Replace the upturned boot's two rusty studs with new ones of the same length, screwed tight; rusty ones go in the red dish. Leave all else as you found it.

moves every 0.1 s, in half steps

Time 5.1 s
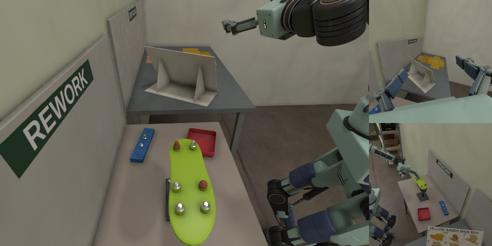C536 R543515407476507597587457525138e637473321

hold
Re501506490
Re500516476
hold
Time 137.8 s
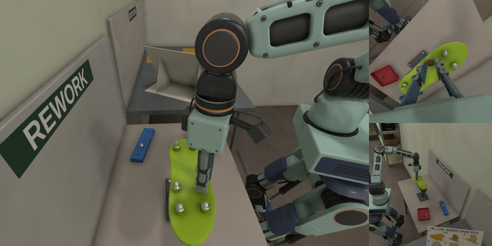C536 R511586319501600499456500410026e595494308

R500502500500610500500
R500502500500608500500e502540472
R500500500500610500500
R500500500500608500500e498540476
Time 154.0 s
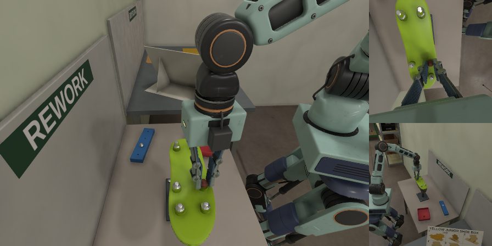C536 R511586319501600499597499524017e588477331

R500498500500454500500
R500498500500424500500
R500498500500414500500
R500496500500414500500e494490521
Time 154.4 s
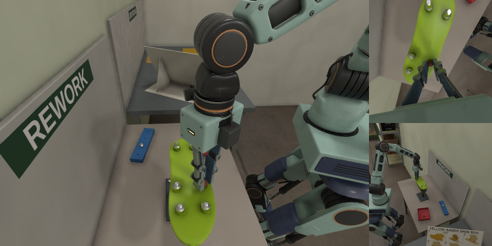C536 R511586319501600500570499572017e586475334

R500494500500414500500
R500494500500414500500
R500498500500416500500
R500498500500428500500e496494516
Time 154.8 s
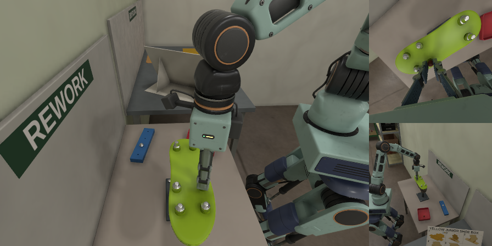C536 R511585319501600500513500599017e584473339

R500498500500460500500
hold
hold
R500492500500506500500
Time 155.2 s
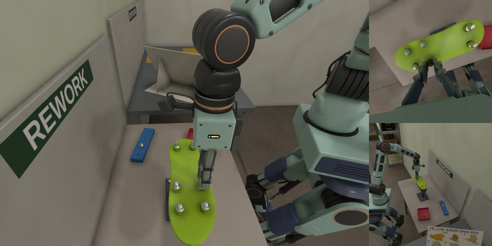C536 R511585319501600500503500600017e584473340

R501482501500510500500
R503468503500518500500
R505460507499526501500
R508460524499530504500
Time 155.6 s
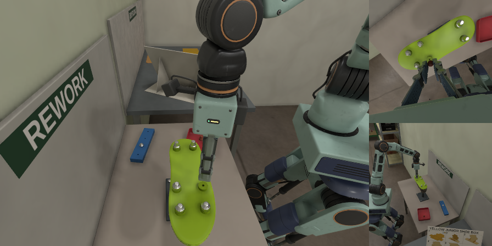C536 R512578321500600499519501598017e587471342

R513464542499534507500
R519474559498534511500
R524482571496532513500
R526492575495532512500
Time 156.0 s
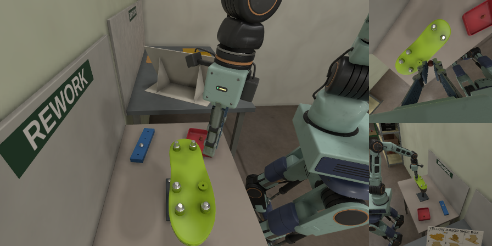C536 R516573334491600498542506590017e596464355

R523502576496534510500
R518514574496534507500
R514520573496532504500
R511528573496534504500
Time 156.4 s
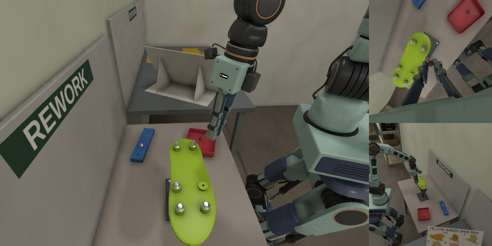C536 R520576350485599497563512576017e603461368

R510532572496534504500
R510538569496536502500
R505542568496536502500
R502548565496534502500
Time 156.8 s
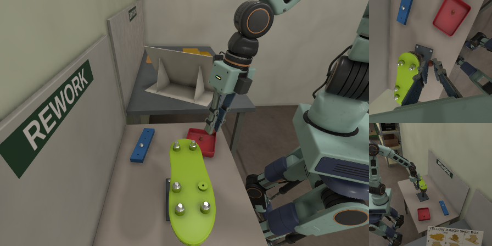C536 R521583364483598497579516559017e602460370

R501550564497534500500
R500554562496534499500
R498556561496534499500
R497558562497534497500e434522469
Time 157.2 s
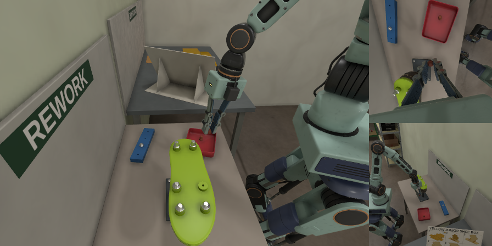C536 R521597379483599499593517532017e592463364

R497560560497534497500e427528476
R495562558497534497500
R495564558497534497500
R494564557498534496500
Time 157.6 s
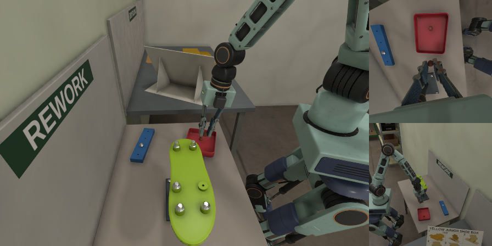C536 R520611392486599500599514506017e575470362

R494564554500534497500
R492564550500532497500
R493558546500528497500e434542518
R496540531499520499500e455532513
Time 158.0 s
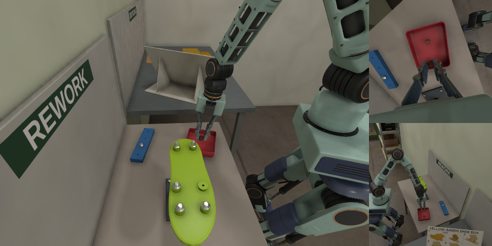C536 R518624402489599503598511483017e559479365

R499526518500514500500
R499510510500506500500
hold
R500500500
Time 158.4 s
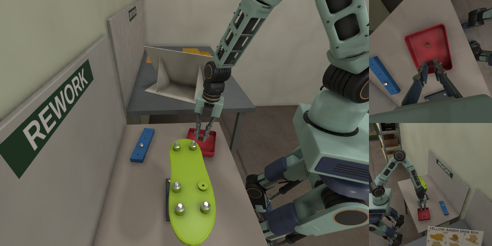C536 R518626404489599503597511479017e555482367

hold
hold
R500506500
R500516500
R500528500
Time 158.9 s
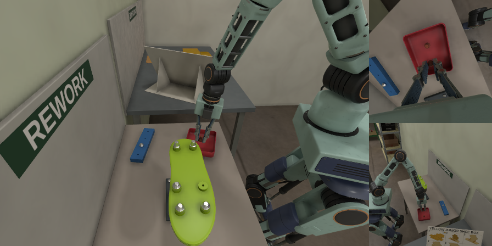C536 R518629404489599503597511479017e554483368

R500536500
R500532500
R499524499
R499518499
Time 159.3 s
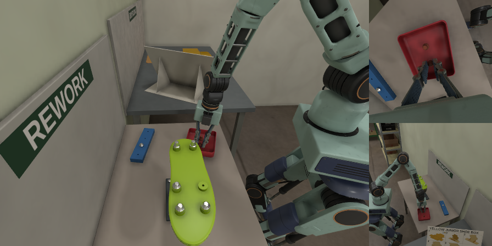C536 R518635404489599503597511479017e550487372

R500512500500500500512
R500506500
hold
hold
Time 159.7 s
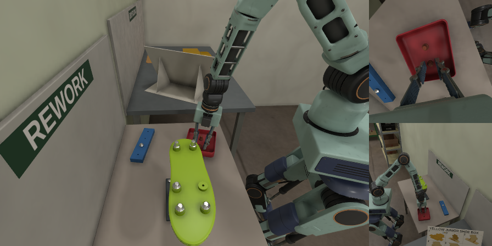C536 R518637404489599503597511479030e549488373

hold
hold
hold
hold
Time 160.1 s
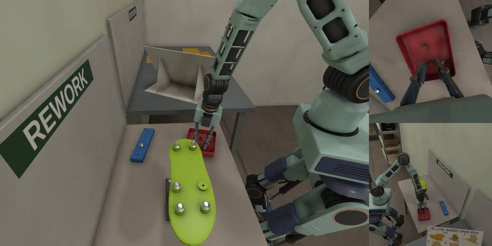C536 R518637404489599503597511479030e549488373

hold
hold
hold
hold
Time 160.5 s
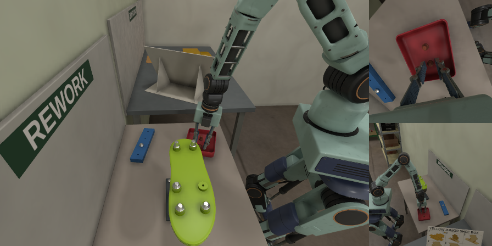C536 R518637404489599503597511479030e549488373

hold
hold
hold
R503486500
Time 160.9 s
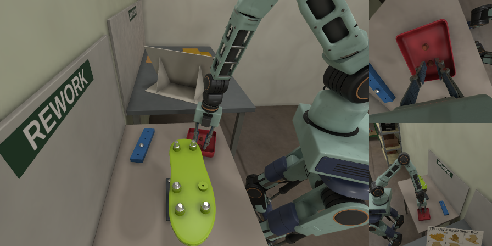C536 R518636404490599503597511479030e549488373

R503472500
R501454499e528476466
R496444496501500501500e537472460
R474446495502500507500e531474472
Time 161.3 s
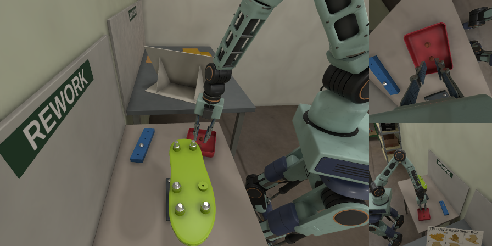C536 R517626403488599503597513479030e555482367

R447460495500500511500
R422476496502500515500
R406488495502500515500
R399494497502500513500
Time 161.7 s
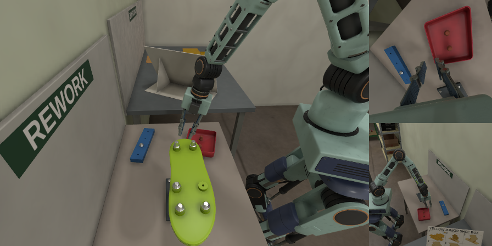C536 R499621402478597504595523480030e556482366

R398496495e464540475
R394496494499500499500e453558462
R394496494497500492500e445570468
R395496498497500483500e437584483
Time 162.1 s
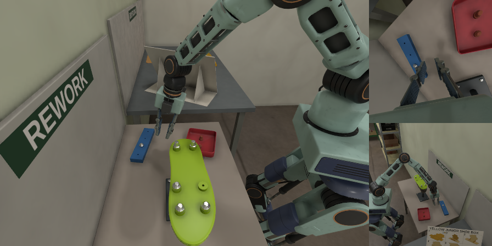C536 R476620401482598503596518479030e545494359

R394498497495500476500e431600504
R407510498495500476500e435606527
R419518499495500482500e444604543
R448524498497500489500e463578537
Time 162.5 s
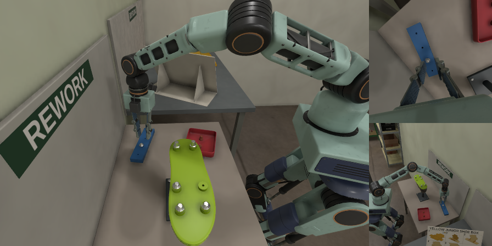C536 R457623401500600500598500479030e531517363

R473526497498500496500e481546521
R489514498
hold
hold
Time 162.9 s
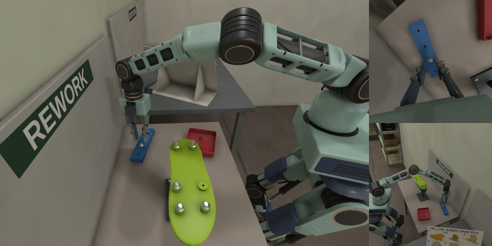C536 R455626401501600500598499479030e528524366

hold
hold
hold
R500506500
R500514500
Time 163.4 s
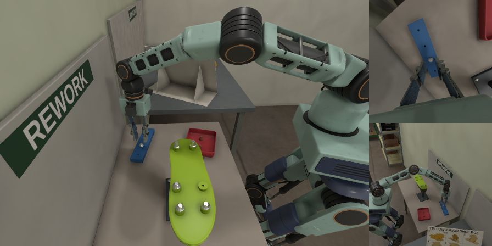C536 R455626401501600500598499479030e529524366

R500524500
R499528499
R497526500
R499520501
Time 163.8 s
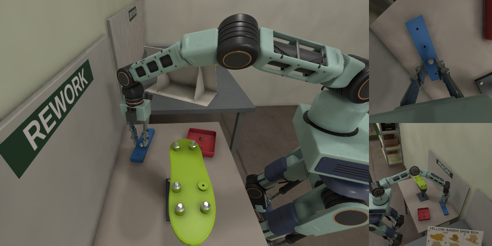C536 R455631401501600500598499479030e528527367

R501516501
R501512499
R500506500
R500502500
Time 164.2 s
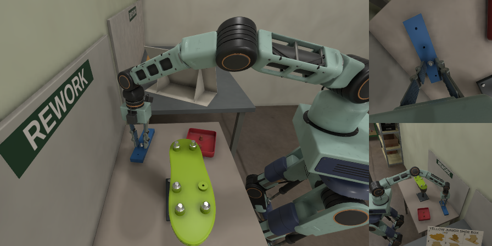C536 R455634401501600500598499479030e527528367

R500500500500500500483
R500500500
hold
hold
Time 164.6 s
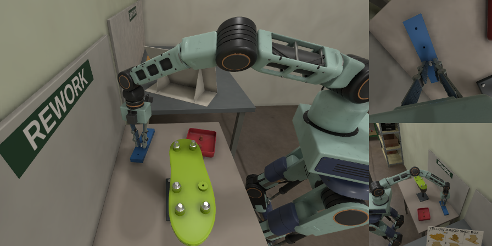C536 R455634401501600500598499479018e527528367

hold
hold
R500500500500500500494
hold
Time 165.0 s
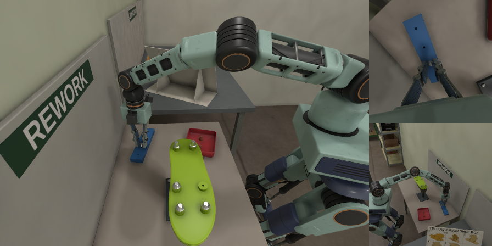C536 R455634401501600500598499479017e527528367

hold
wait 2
R500486500500498500500
R501470499500494500500
R504446487499488501500
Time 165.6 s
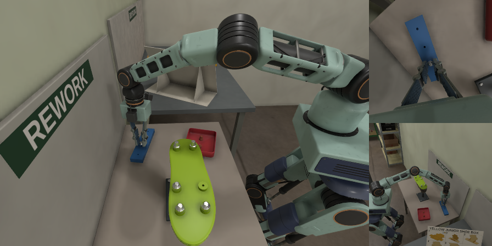C536 R455631401501600500598499481017e528526367

R506430473499484504500e522442474
R512420451499480510500e534424455
R517424431499478513500
R521426421499478513500
